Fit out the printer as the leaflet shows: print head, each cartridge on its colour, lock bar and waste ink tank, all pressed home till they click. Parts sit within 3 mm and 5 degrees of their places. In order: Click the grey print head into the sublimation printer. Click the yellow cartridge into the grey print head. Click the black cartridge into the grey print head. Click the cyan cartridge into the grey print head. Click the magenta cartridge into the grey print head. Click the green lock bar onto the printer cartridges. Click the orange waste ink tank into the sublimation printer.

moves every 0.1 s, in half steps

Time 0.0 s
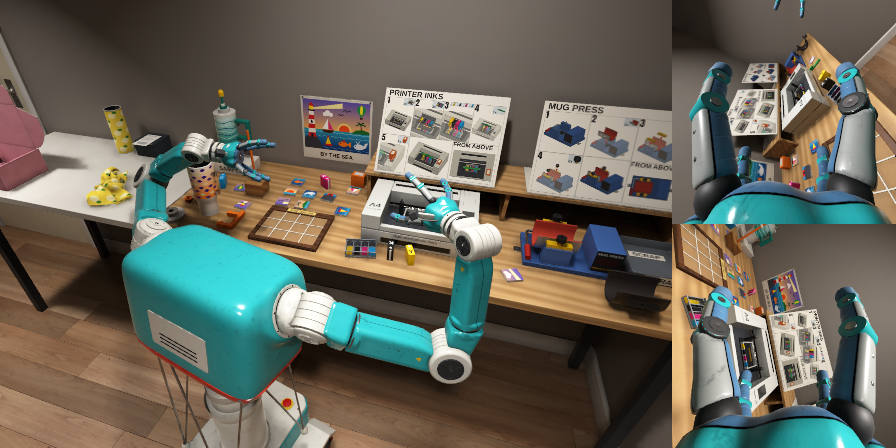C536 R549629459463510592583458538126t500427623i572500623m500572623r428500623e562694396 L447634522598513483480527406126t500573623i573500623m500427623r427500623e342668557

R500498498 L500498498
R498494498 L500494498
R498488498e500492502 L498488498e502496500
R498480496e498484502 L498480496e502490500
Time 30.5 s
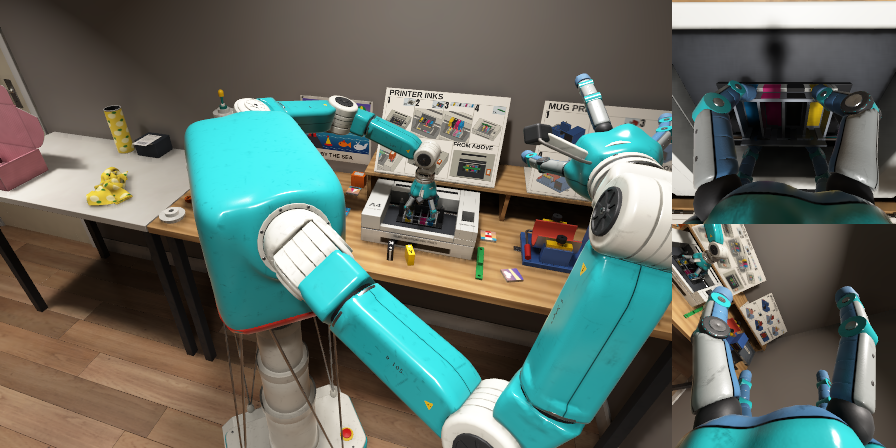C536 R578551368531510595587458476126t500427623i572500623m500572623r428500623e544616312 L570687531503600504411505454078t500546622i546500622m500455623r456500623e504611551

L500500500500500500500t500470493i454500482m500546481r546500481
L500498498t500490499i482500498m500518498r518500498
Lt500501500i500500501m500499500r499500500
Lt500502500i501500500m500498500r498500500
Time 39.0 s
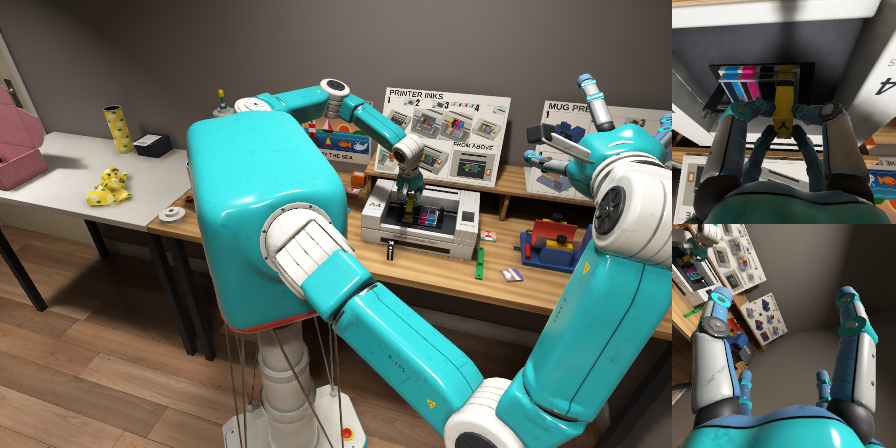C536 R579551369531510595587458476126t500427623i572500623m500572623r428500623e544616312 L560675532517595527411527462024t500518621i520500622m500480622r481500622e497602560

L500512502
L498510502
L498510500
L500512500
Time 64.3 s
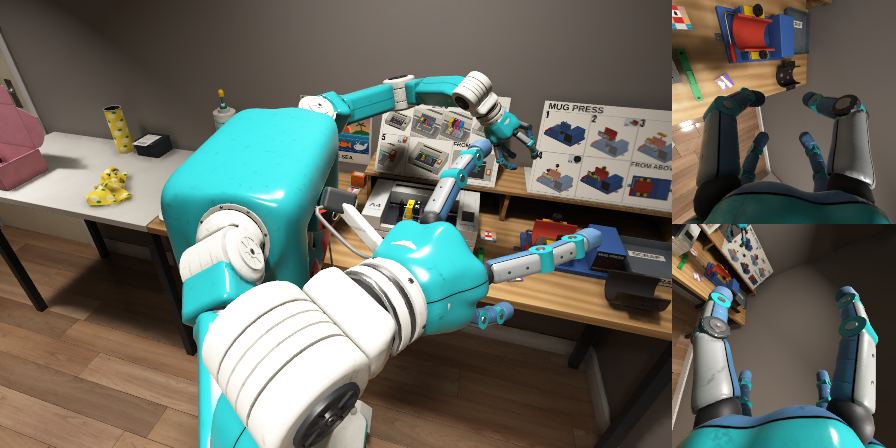C536 R532551322575510565563458434126t500427623i572500623m500572623r428500623e474616292 L617613484569571489567443548058t500535623i536500624m500464623r464500623e548595551

R498496500 B485477497
L494496505 B474478490
B463481479
B454482477
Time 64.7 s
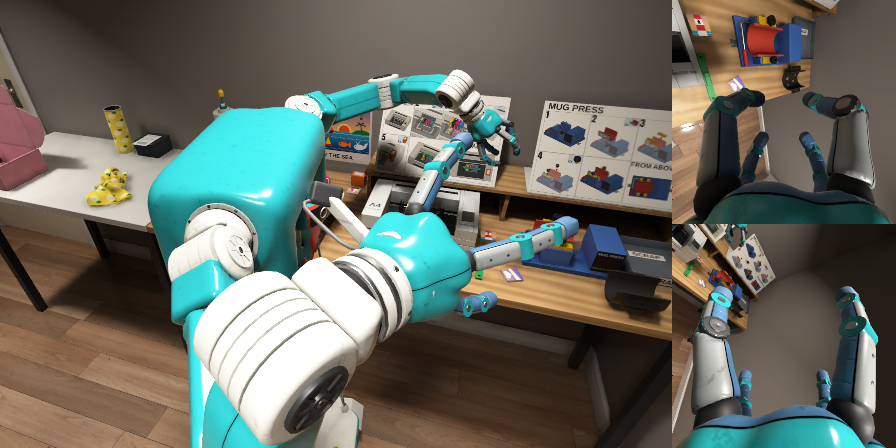C536 R527551325573510568565458437126t500427623i572500623m500572623r428500623e469616293 L605613490570571491565443550058t500535623i536500624m500464623r464500623e533595555

L494494499 B446483477
B440484477
B435485477
R494498501 B433486477
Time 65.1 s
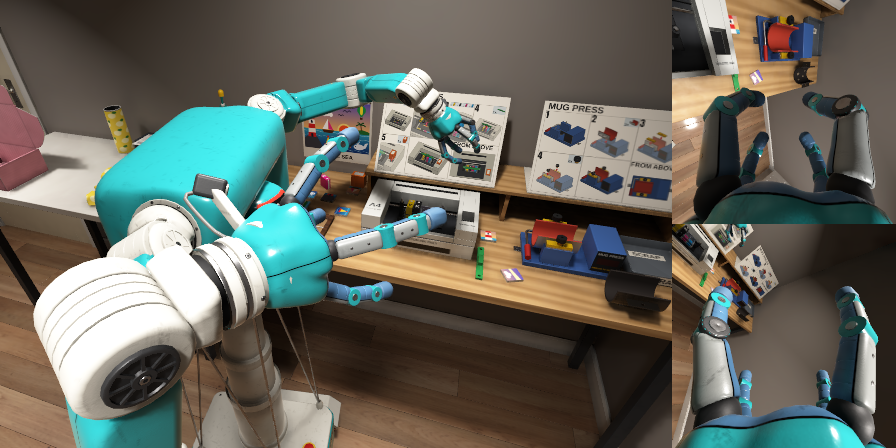C536 R503551329573510568565458437126t500427623i572500623m500572623r428500623e445616297 L581613494570571491565443550058t500535623i536500624m500464623r464500623e509595559

B434488477
R498498500 B436489477
B441490477
B448490477
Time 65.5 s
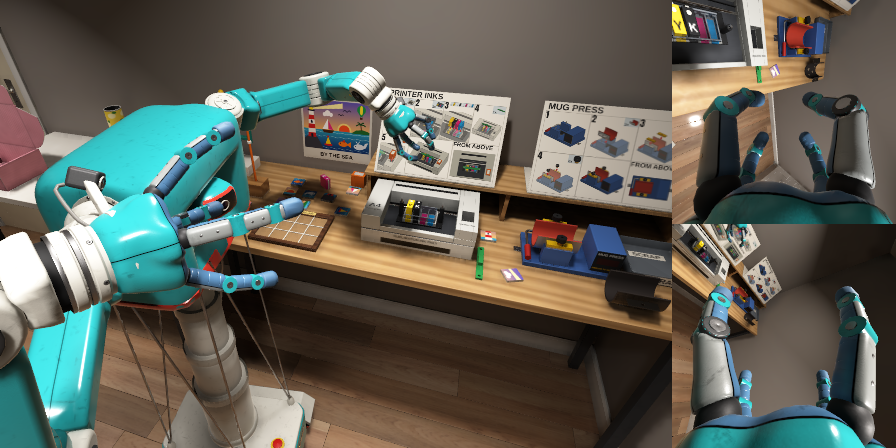C536 R476551333573510568565458437126t500427623i572500623m500572623r428500623e419616301 L554612498570571491565443550058t500535623i536500624m500464623r464500623e483595563

B457491477
B468491477
B479492477
hold
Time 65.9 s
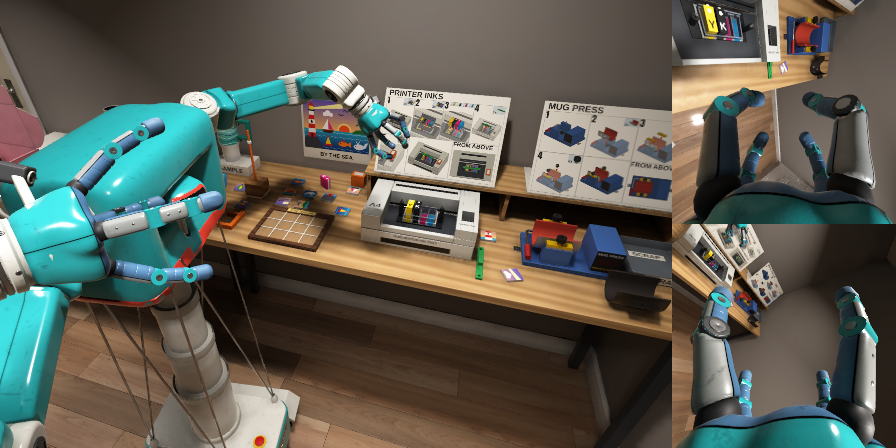C536 R461551335573510568565458436126t500427623i572500623m500572623r428500623e404616303 L540612500570571491565443550058t500535623i536500624m500464623r464500623e470595565

L504500500 B497492485
R504500500 L502500500500498500500 B499491503
L498498504 B499491518
B500491531
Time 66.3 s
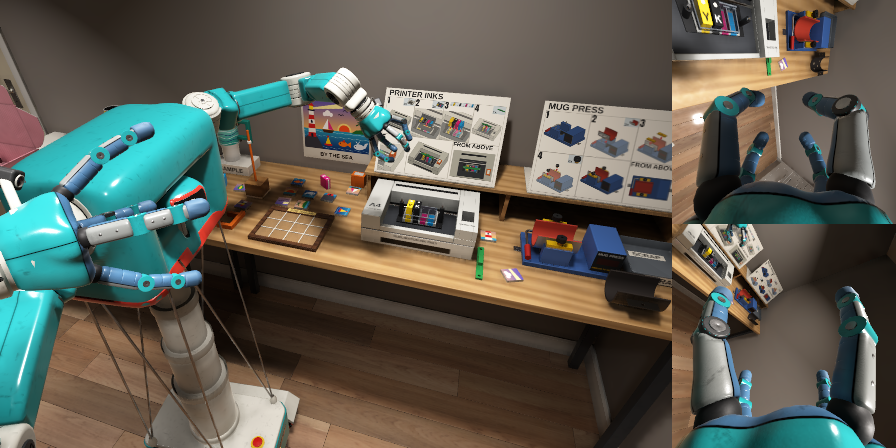C536 R461551335573510567564458436126t500427623i572500623m500572623r428500623e402616303 L540613498570571491565443550058t500535623i536500624m500464623r464500623e470595564

R496496500 L496496502 B500492540
R502498500 L500498502 B499493549
B499494556
B500496559
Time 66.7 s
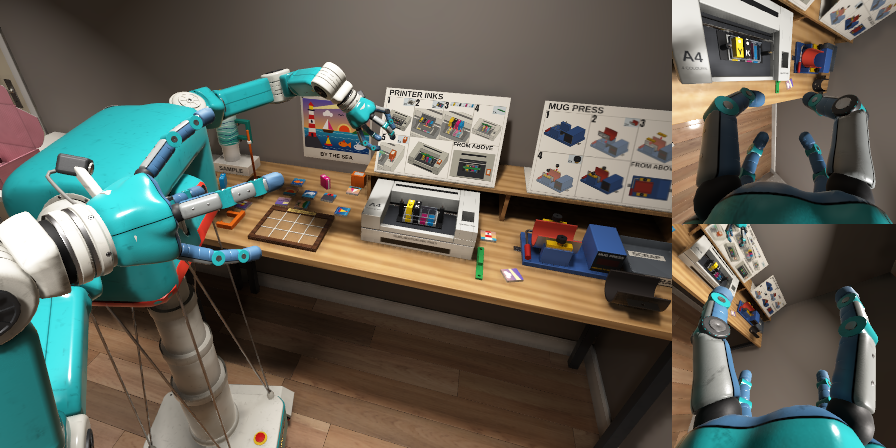C536 R475551344564510576572458445126t500427623i572500623m500572623r428500623e422616305 L532613518570571500557443558058t500535623i536500624m500464623r464500623e453595573

R498498500 B500498562
L498498500 B500500568
R502498502 L498498502 B500502574
B500504578
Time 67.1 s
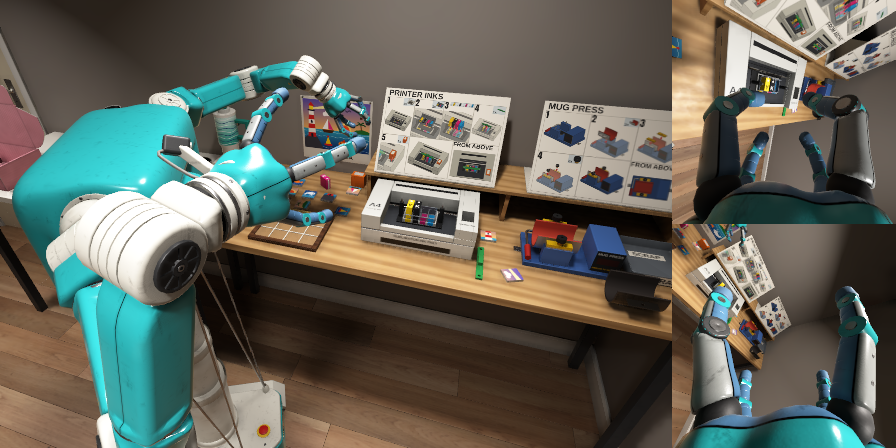C536 R493551362547510587582458460126t500427623i572500623m500572623r428500623e449616312 L514613543569571514545443568058t500535623i536500624m500464623r464500623e426595582

B501506580
L498498500 B502508581
B501510581
B501513580
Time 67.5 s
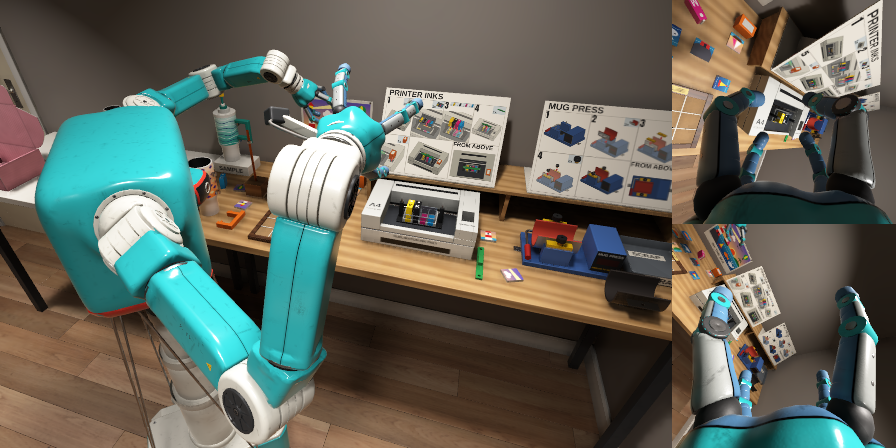C536 R512551388525510596589458482126t500427623i572500623m500572623r428500623e480616329 L488613569564571530527443577058t500535623i536500624m500464623r464500623e393595585

B501515579
B501518575
B501521570
R498498500 B501523569
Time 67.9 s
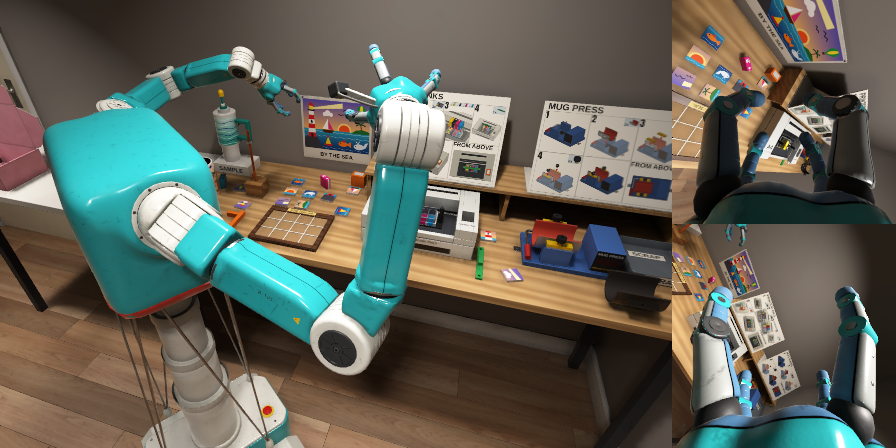C536 R523551417501510599591458503126t500427623i572500623m500572623r428500623e507616353 L457613587554571545508443582058t500535623i536500624m500464623r464500623e361595580

B501525563
B500528554
B500530548
B500531546
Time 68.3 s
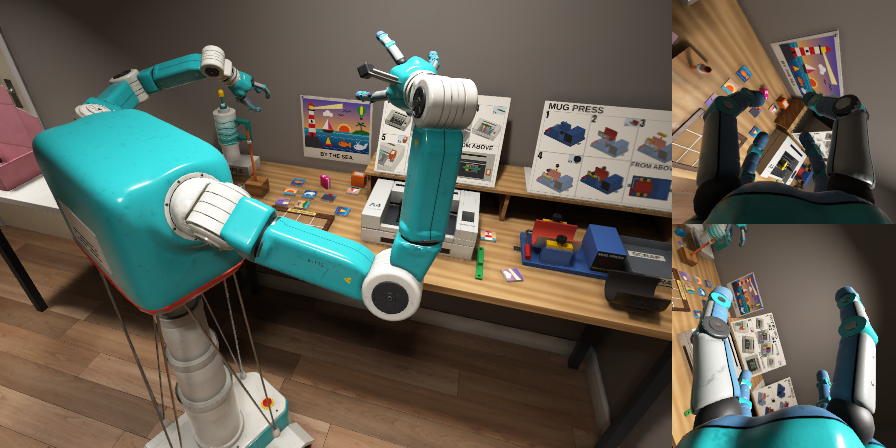C536 R528551443482510598588458521126t500427623i572500623m500572623r428500623e524616377 L430613597545571554492443582058t500535623i536500624m500464623r464500623e337595572

B499533539
L502498502 B498535529
R499498494 B498536526
B498537521
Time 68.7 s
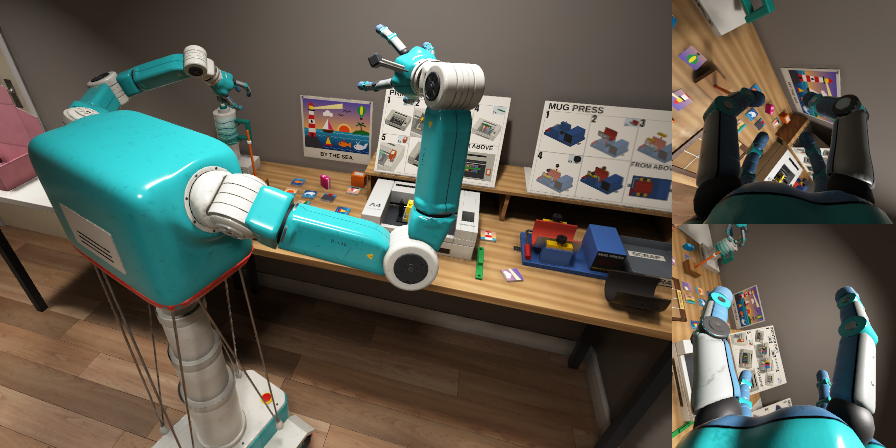C536 R529551458471510595586458530126t500427623i572500623m500572623r428500623e533616392 L415612600539571559483443580058t500535623i536500624m500464623r464500623e325595565

B497538510
R500498498
L499494494
hold
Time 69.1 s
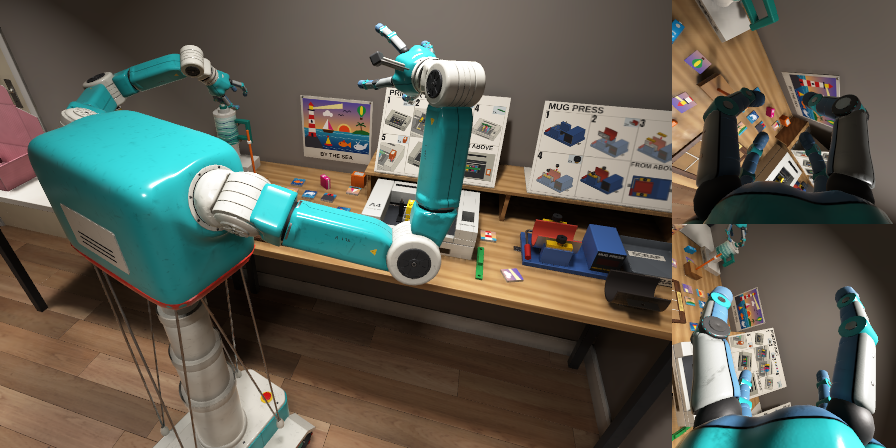C536 R529551459470510595585458531126t500427623i572500623m500572623r428500623e533616394 L413612601538571560482443580058t500535623i536500624m500464623r464500623e324595565

hold
hold
hold
hold
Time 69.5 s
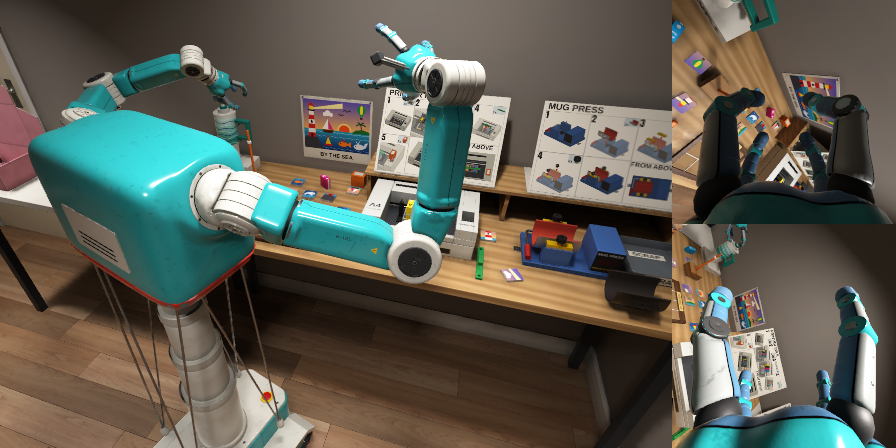C536 R529552461470510595585458532126t500427623i572500623m500572623r428500623e534616394 L413613601537571560482443580058t500535623i536500624m500464623r464500623e324595564

hold
hold
L500500500498500500500 B500500500
L494508503490498503500
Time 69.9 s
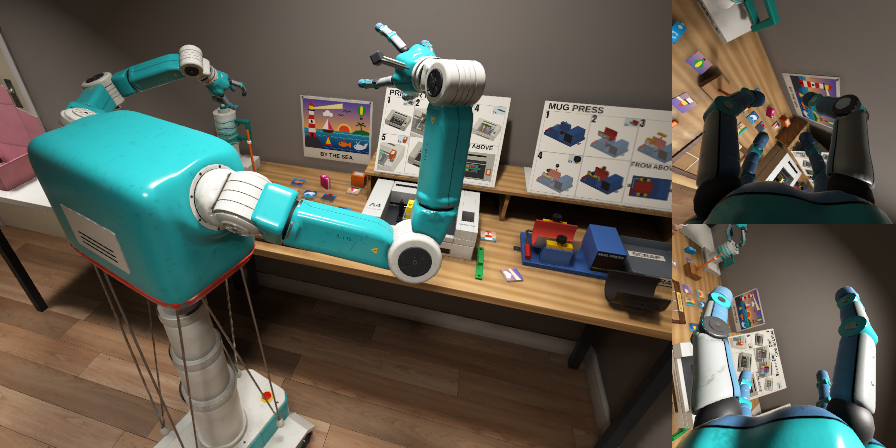C536 R529551460470510595585458531126t500427623i572500623m500572623r428500623e534616394 L414612601538571559482443580058t500535623i536500624m500464623r464500623e325595565

L493518507481494508500
R496496500 L480526506471490513500
L474534506462488518500
R498498496 L479544512452488521500
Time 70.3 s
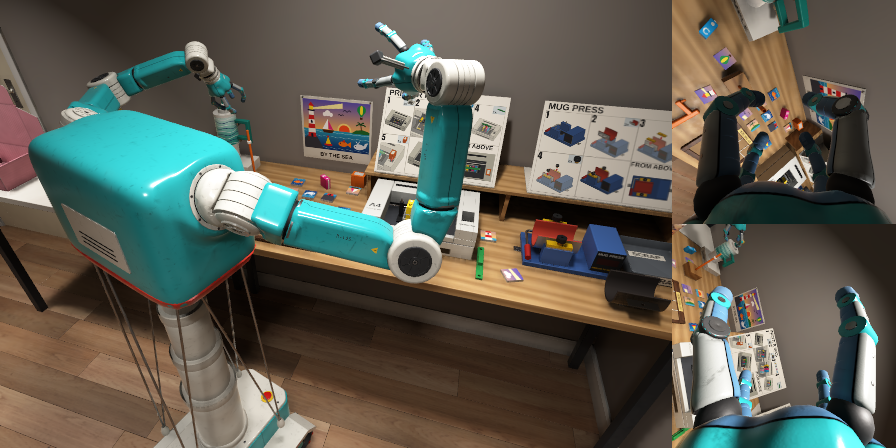C536 R528551460470510595585458532126t500427623i572500623m500572623r428500623e534616395 L409619603527585545480460589058t500535623i536500624m500464623r464500623e328595565

L482552518448484525500
L478556518450480527500
R500496496 L473562517456478524500
R497496494 L465576517471474513500
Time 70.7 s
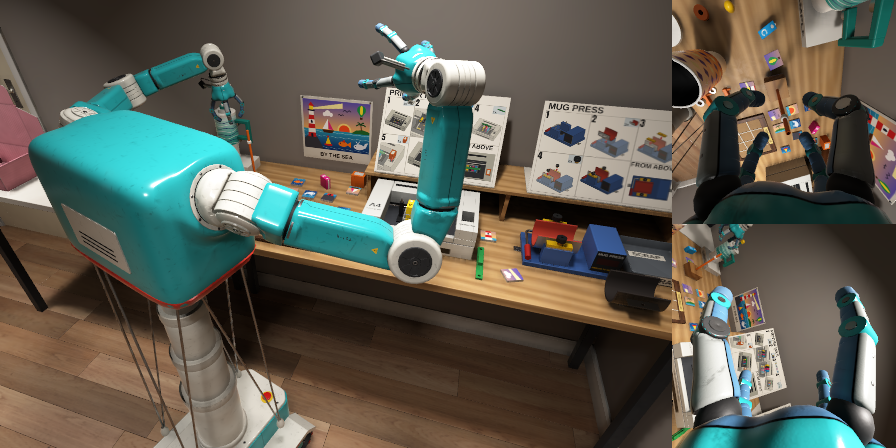C536 R529551461469510595585458532126t500427623i572500623m500572623r428500623e534616394 L404633606506599511471491595058t500535623i536500624m500464623r464500623e339597567

L458592520488470505500
L452602525498468500500
L452602525500468498500
L452600525504466496500
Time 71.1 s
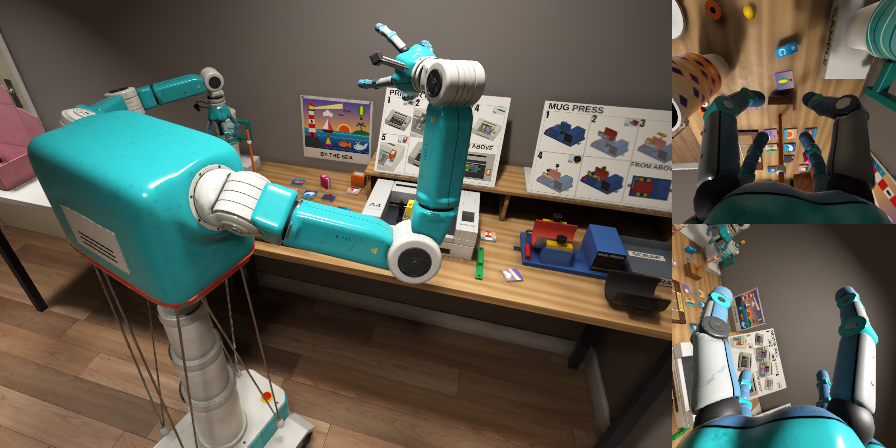C536 R529551460469510595585458532126t500427623i572500623m500572623r428500623e534616394 L394655611503600506450496587058t500535623i536500624m500464623r464500623e335607565

L454598522505466493500
L458590520500470496500
L462580520494474501500
R500498498 L471562515492480503500
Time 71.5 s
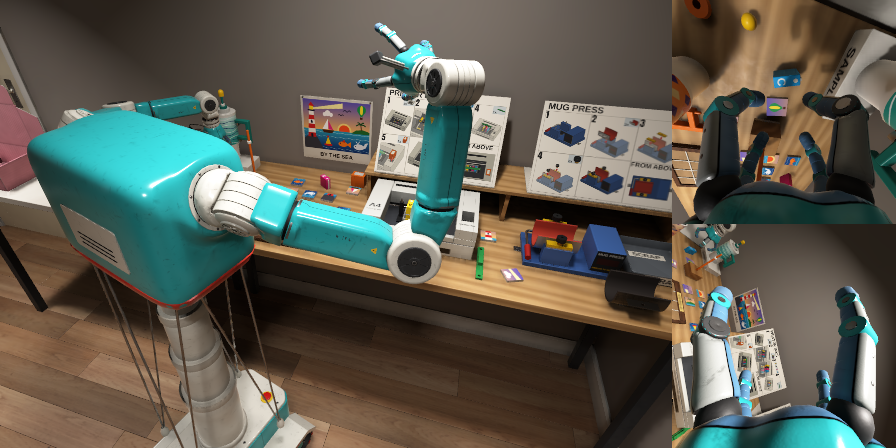C536 R528551460469510595585458532126t500427623i572500623m500572623r428500623e534616394 L386673616504600507433498574058t500535623i536500624m500464623r464500623e331616563

L479544510492486505500
L486528505492490505500
L492516503494494503500
L496504502
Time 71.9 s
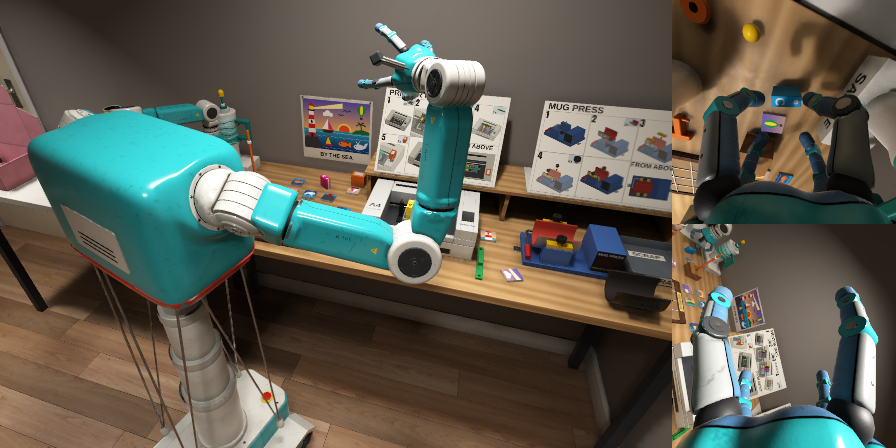C536 R529551460469510595585458532126t500427623i572500623m500572623r428500623e534616394 L382683618501600500425500566058t500535623i536500624m500464623r464500623e335619563

L498500500
L500498498500500502500
hold
L500496500500500500500
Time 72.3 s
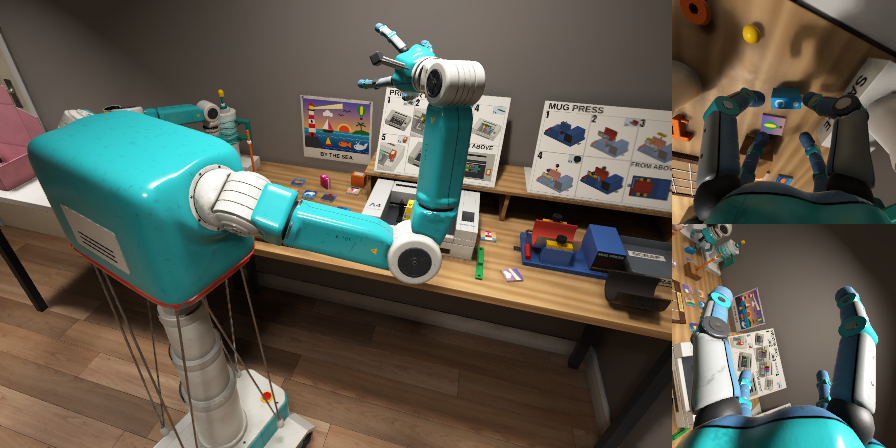C536 R529551460469510595585458532126t500427623i572500623m500572623r428500623e534616394 L382683618500600500425500566058t500535623i536500624m500464623r464500623e336619563

hold
L500498500
L502506500
L506518501500502500500
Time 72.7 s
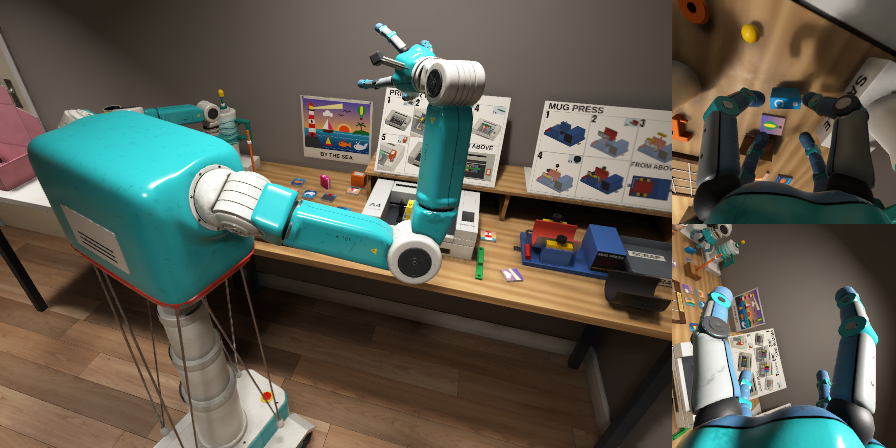C536 R529551460469510595585458532126t500427623i572500623m500572623r428500623e534616394 L382684618500600500425500566058t500535623i536500624m500464623r464500623e337619563

L506532501
L508540501500502500500
L504542502
L504540500502502498500
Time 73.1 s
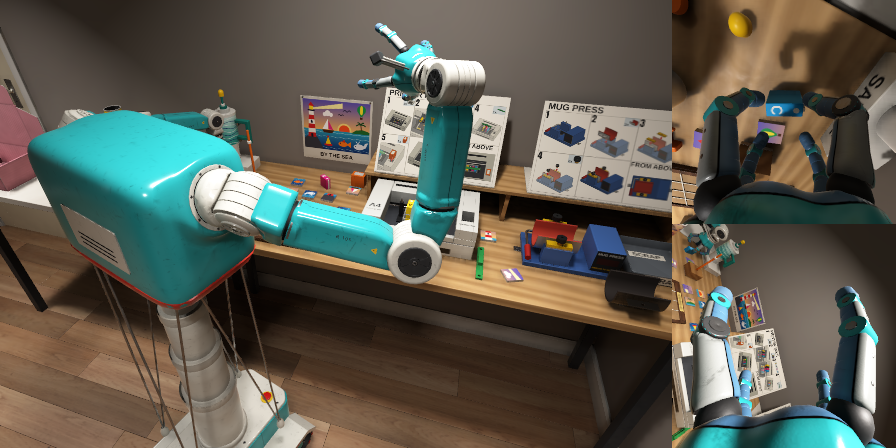C536 R529551460469510595585458532126t500427623i572500623m500572623r428500623e534616394 L383692619500600499426500567058t500535623i536500624m500464623r464500623e342623562

L500532498
L498522498t500496500i495500499m500504500r504500500
L500512500m500505500r505500500
L500506500t500492500i492500500m500509500r508500500
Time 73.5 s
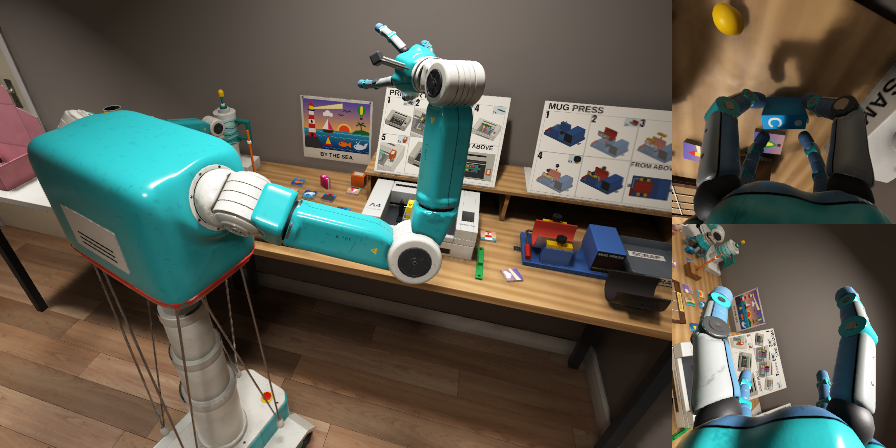C536 R529551460469510595585458532126t500427623i572500623m500572623r428500623e534616394 L384699619501600500426500568052t500532623i533500623m500467623r467500623e344626561

Lt500488500i488500500m500512500r512500500
L498500498t500488500i488500500m500512500r512500500
L498500498t500489500i488500500m500512500r512500500
L500500498t500495498i492500497m500508497r507500497
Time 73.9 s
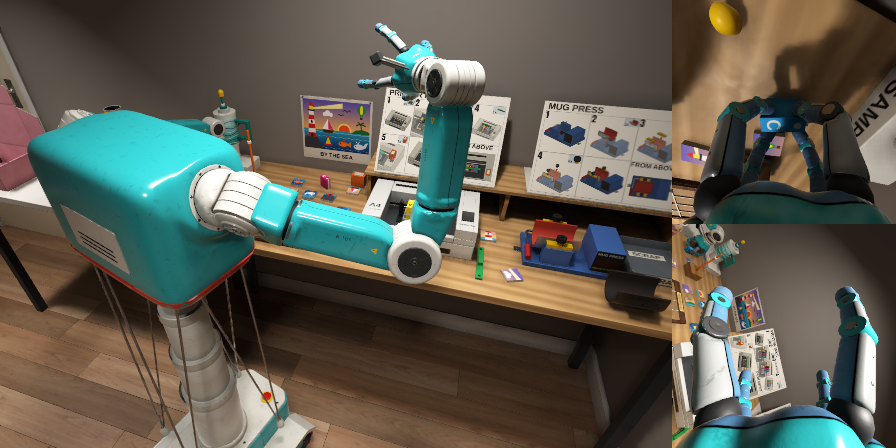C536 R529551460469510595585458532126t500427623i572500623m500572623r428500623e534616394 L384699619501600500426500568029t500521624i522500624m500478624r478500624e345626561

Lt500482490i474500484m500527484r527500484
Lt500470477i460500465m500540465r540500465
Lt500468474i458500460m500543459r543500460
Lt500468474i457500458m500543457r543500458
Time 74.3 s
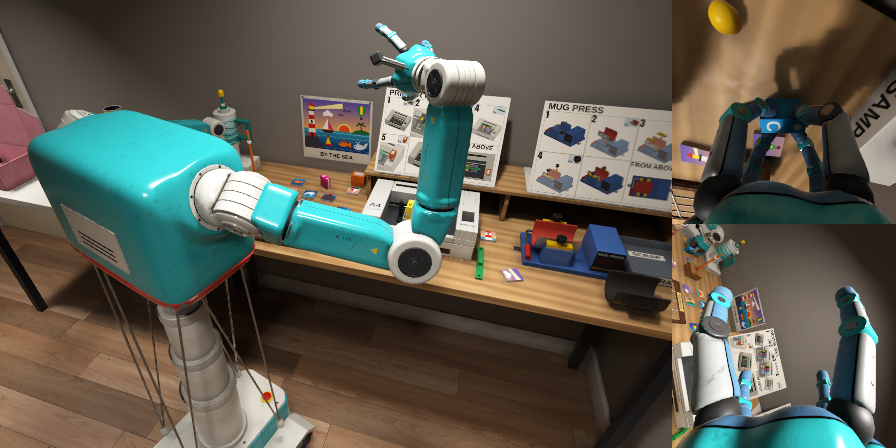C536 R529551460469510595585458532126t500427623i572500623m500572623r428500623e534616394 L384700619501600500426500568024t500518621i519500622m500480622r480500622e345626561

Li457500457m500544456r544500457
L500486500
L498470500
L498450500
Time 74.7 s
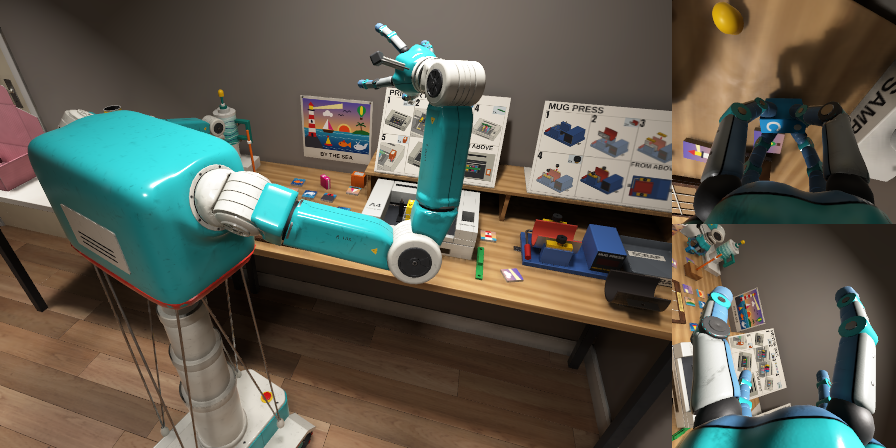C536 R529551460469510595585458532126t500427623i572500623m500572623r428500623e534616394 L384697619501600500426500568024t500517621i519500622m500480622r480500622e343625561

L500432500504498498500
L500412498514494495500
L498398496524490494500
L495394494529486491500
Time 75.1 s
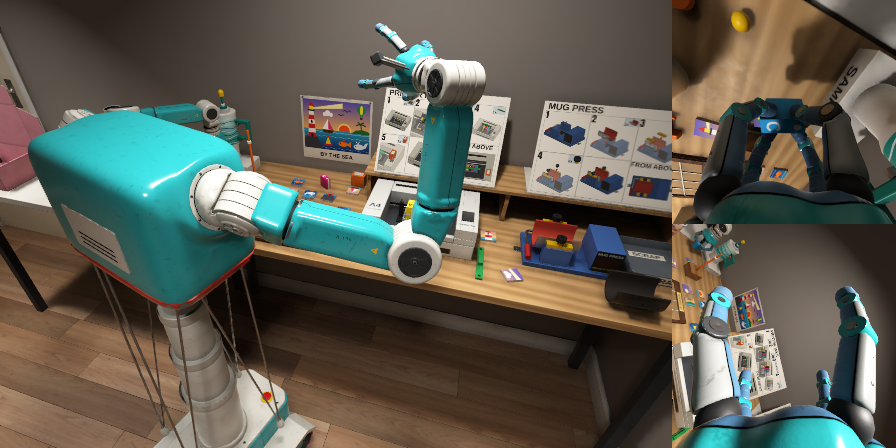C536 R529551460469510595585458532126t500427623i572500623m500572623r428500623e534616394 L384679619503599510424496564024t500517621i519500622m500480622r480500622e331617563

L493396495533484487500
L491396493535484487500
L489396491535486487500
L485398487535486485500
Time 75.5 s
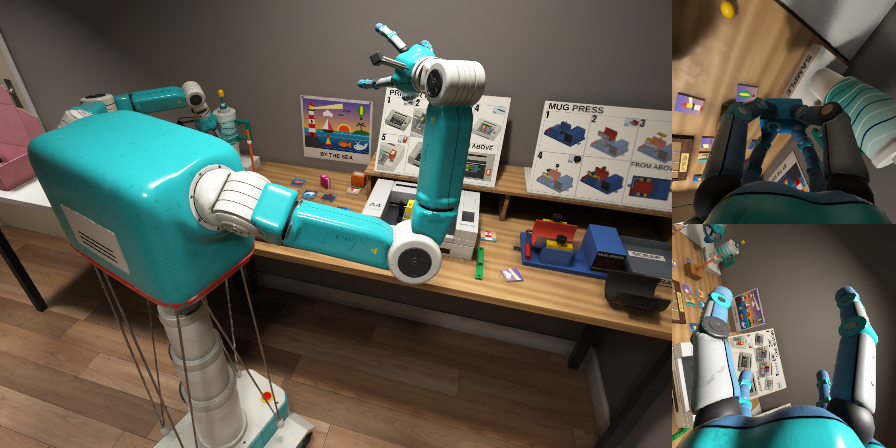C536 R529551460469510595585458532126t500427623i572500623m500572623r428500623e534616394 L382656619509593537416488553024t500517621i519500622m500480622r480500622e316607561

L478402484533486483500
L474410480531488483500
L470422481527490485500
L470440483521492488500
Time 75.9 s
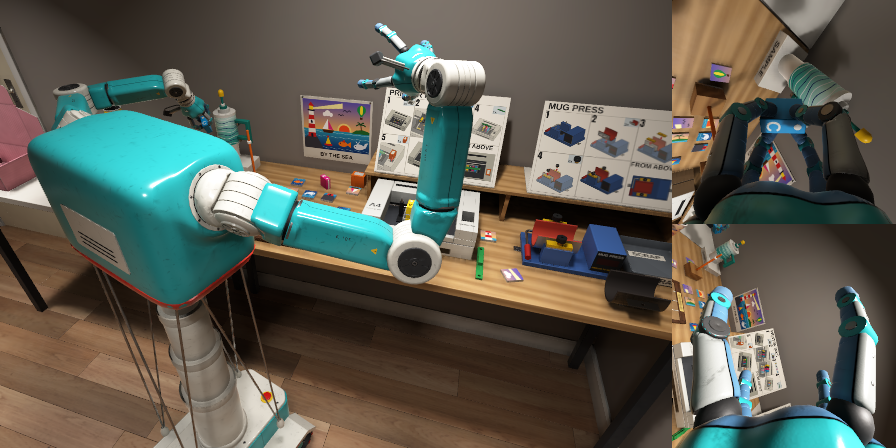C536 R529551460469510595585458532126t500427623i572500623m500572623r428500623e534616394 L377637615515580558410487541024t500517621i519500622m500480622r480500622e303599555

L474458484517494490500
L481472488512496495500
L487482491506498497500
L494490497502498498500t500469475m500544455
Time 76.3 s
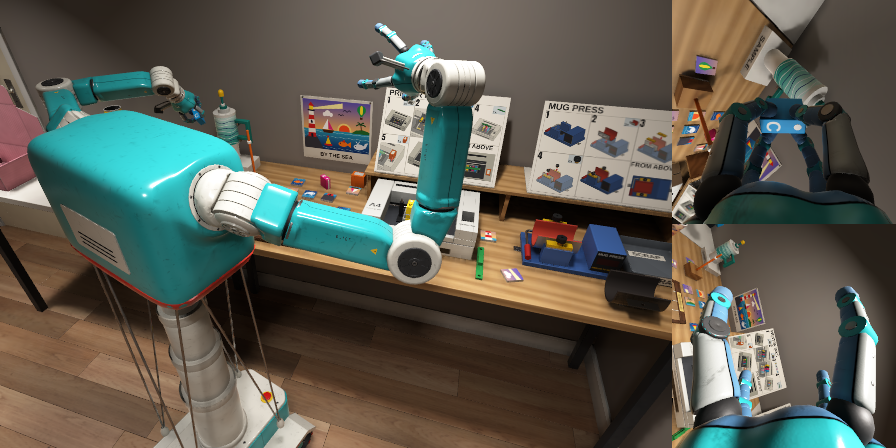C536 R529551460469510595585458532126t500427623i572500623m500572623r428500623e534616394 L372630613517573566408488537024t500517621i519500622m500480622r480500622e297594551

L498496498
hold
L498496498502500500500
hold
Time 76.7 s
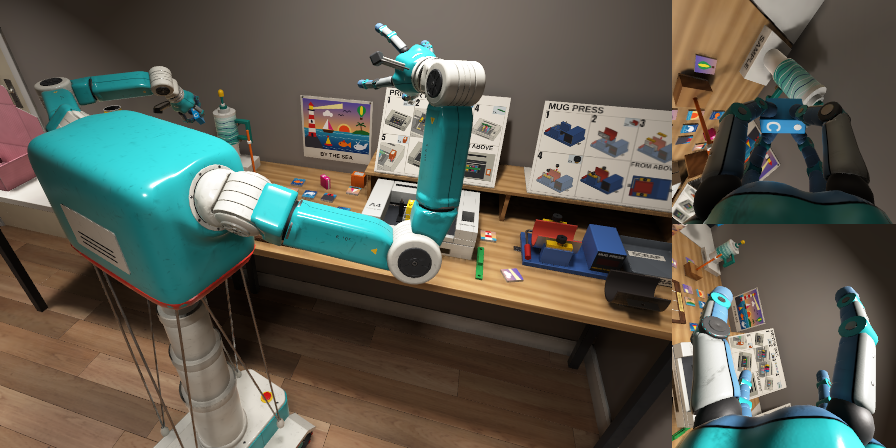C536 R529551460469510595585458532126t500427623i572500623m500572623r428500623e534616394 L372630613517573566408488536024t500517621i519500622m500480622r480500622e296594551

hold
hold
B500501496
L500498498 B500501489
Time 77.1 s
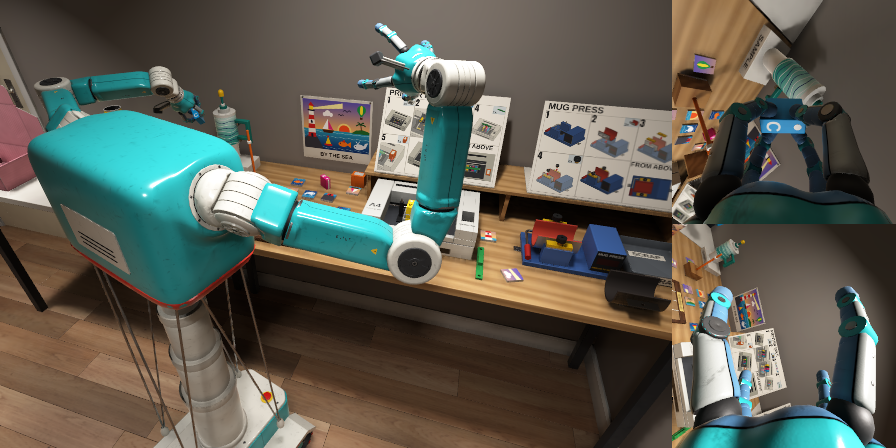C536 R529551460470510595585458532126t500427623i572500623m500572623r428500623e534616394 L373630613517573566408488537024t500517621i519500622m500480622r480500622e296594551

B500500481
B500500473
L500496498 B500499466
R502498498 B500498458
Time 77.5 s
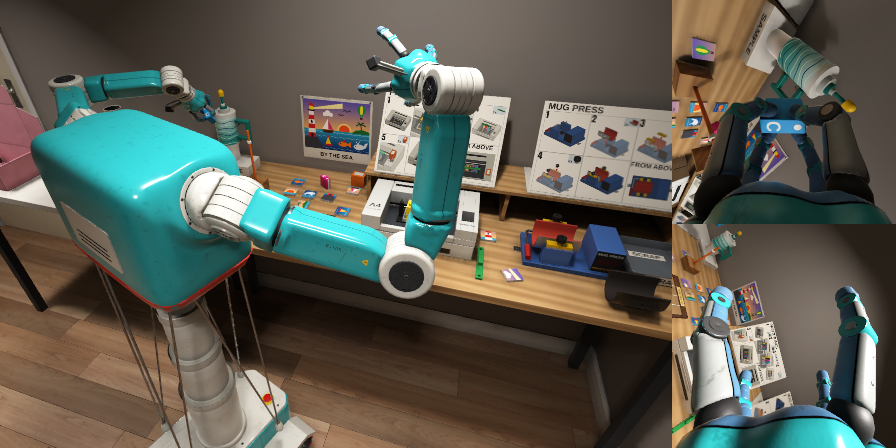C536 R529551452476510596587458526126t500427623i572500623m500572623r428500623e529616384 L383630614521573565410488542024t500517621i519500622m500480622r480500622e304594559

L504498502 B500497451
R500498498 B501496444
B501495439
R500498498 B500493434
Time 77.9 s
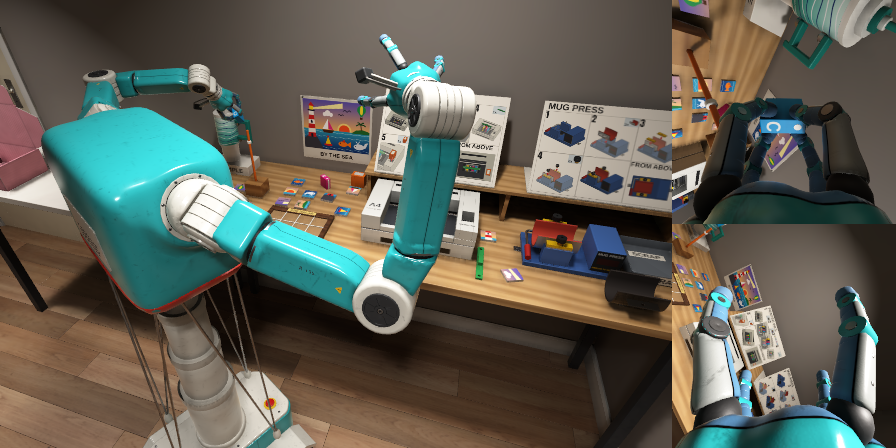C536 R528551432490510599590458513126t500427623i572500623m500572623r428500623e517616365 L408630615531573561418488555024t500517621i519500622m500480622r480500622e323594573

L502498498t500470476i457499457m500544454r544499457 B500491429
B501489426
B501487424
B501485421
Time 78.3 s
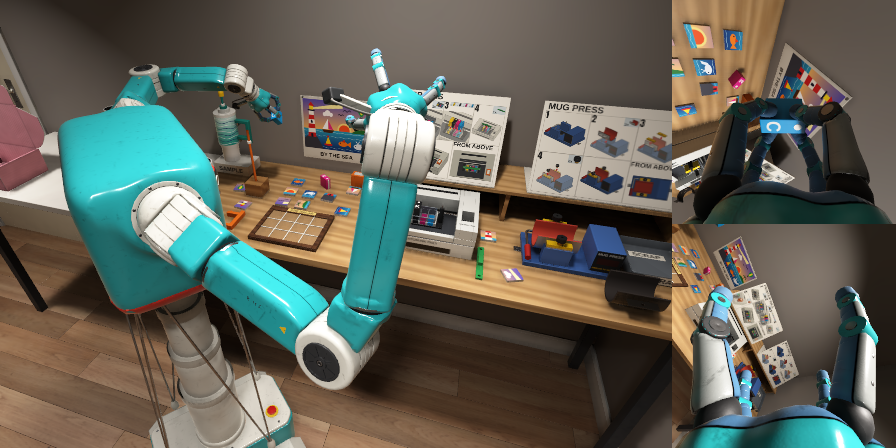C536 R521551402515510598590458491126t500427623i572500623m500572623r428500623e496616341 L449630608545573552433488574024t500517621i519500622m500480622r480500622e353594587

B501483421
B502481422
R500498498 B502479422
B502477426
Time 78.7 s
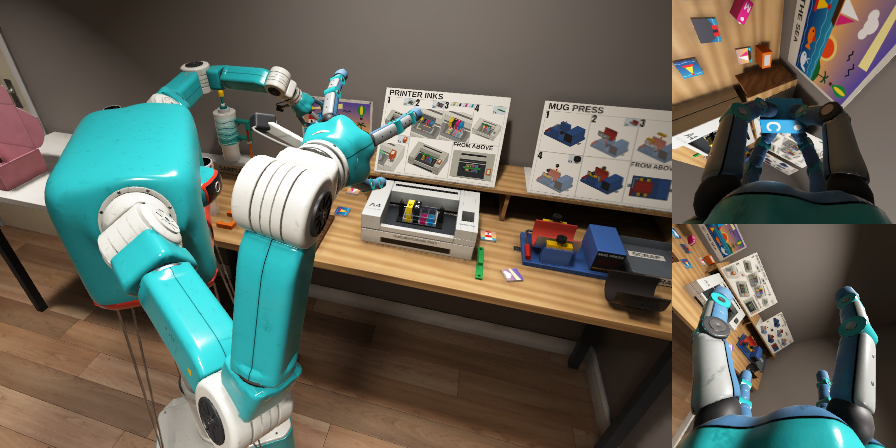C536 R506551374539510591585458468126t500427623i572500623m500572623r428500623e467616321 L490630591557573539455488588024t500517621i519500622m500480622r480500622e392594595

B501474430
B500472432
B500470437
B500468437
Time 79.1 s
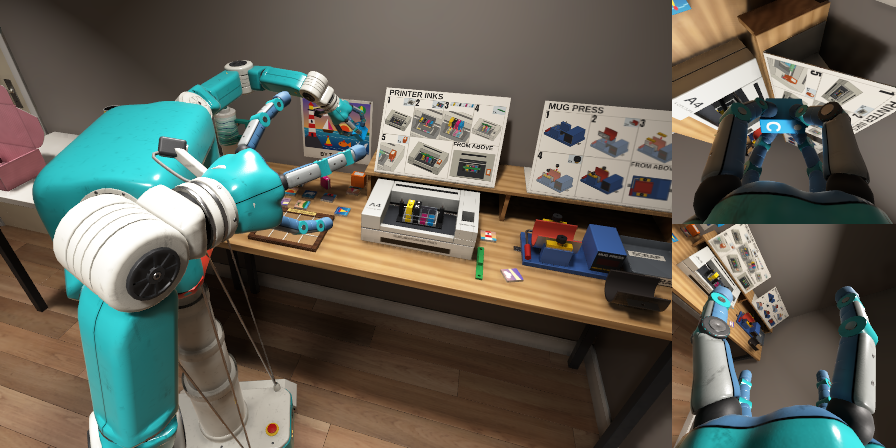C536 R488551353559510580575458450126t500427623i572500623m500572623r428500623e438616310 L521630568564573525476488596024t500517621i519500622m500480622r480500622e427594594

B500466442
B499464450
B498462458
R500496502 B498460464
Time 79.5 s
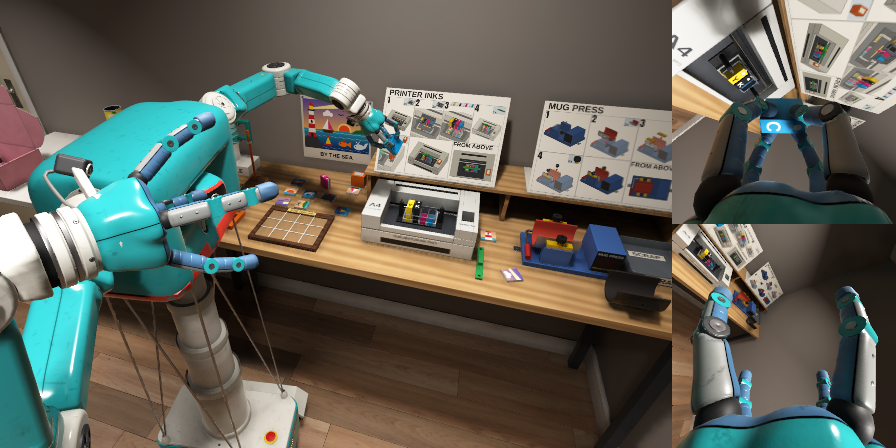C536 R471551339573510568565458437126t500427623i572500623m500572623r428500623e414616307 L544630545567573513494488599024t500517621i519500622m500480622r480500622e456594588

L498496500 B497458466
B497457474
L496498502 B496456478
B496455487
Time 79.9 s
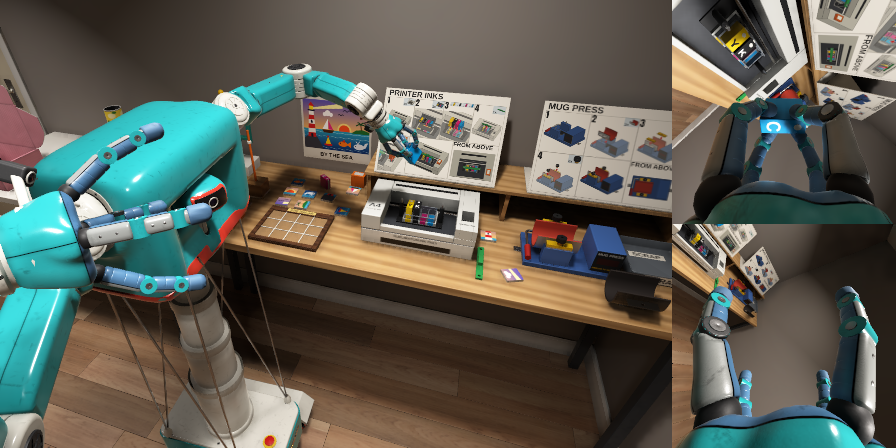C536 R461551333579510560558458430126t500427623i572500623m500572623r428500623e401616306 L554630530568573506504488599024t500517621i519500622m500480622r480500622e471594582

B496454492
R498498500 L498496502 B497454493
R496498502 B503454495
B514453500
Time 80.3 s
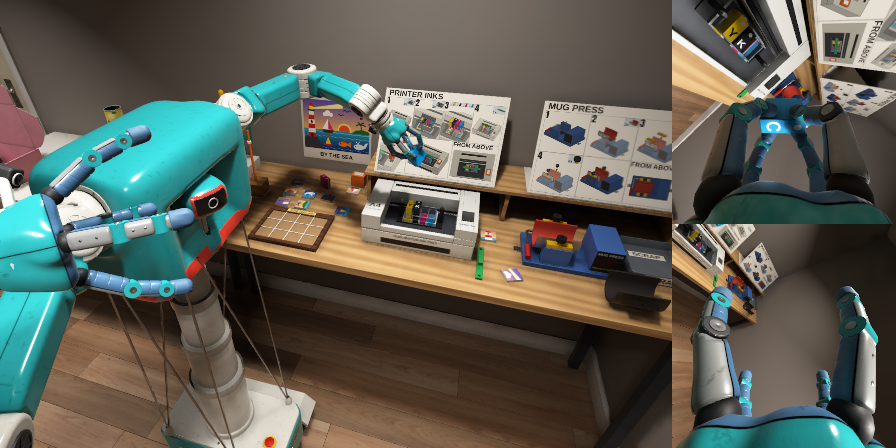C536 R457551331582510557555458428126t500427623i572500623m500572623r428500623e397616306 L557630525569573503508488599024t500517621i519500622m500480622r480500622e477594579

B527454514
Lt500470478i457499457m499544453r544499457 B537455519
R512500499 L508502501 B546456520
L498498502i457499457m499544453r544499457 B553457520
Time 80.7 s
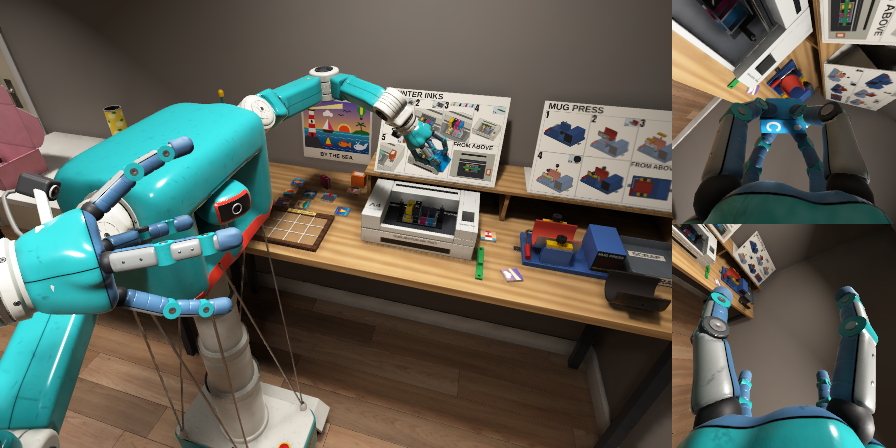C536 R473551324582510556554458427126t500427623i572500623m500572623r428500623e411616301 L575630517569573502509488599024t500517621i519500622m500480622r480500622e495594573

Li457499457m499544453r544499457 B559458521
Li457499457m499544453r544499457 B563459521
Li457499457m499544453r544499457 B565460521
Li457499457m499544453r544499457 B564461520
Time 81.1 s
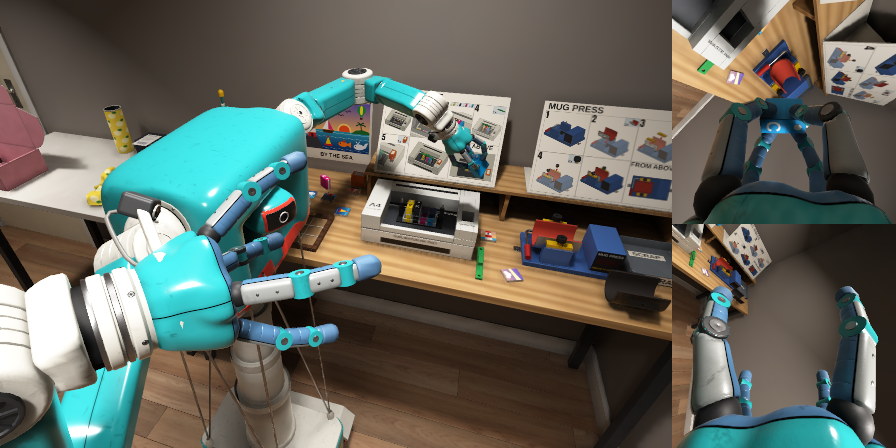C536 R498551316583510555554458427126t500427623i572500623m500572623r428500623e436616293 L601630508569573502510488599024t500517621i519500622m500480622r480500622e521594564

Li457499457m499544453r544499457 B560462520
R492496503 Li457499457m499544453r544499457 B554463521
Li457499457m499544453r544499457 B547464522
Li457499457m499544453r544499457 B539464522
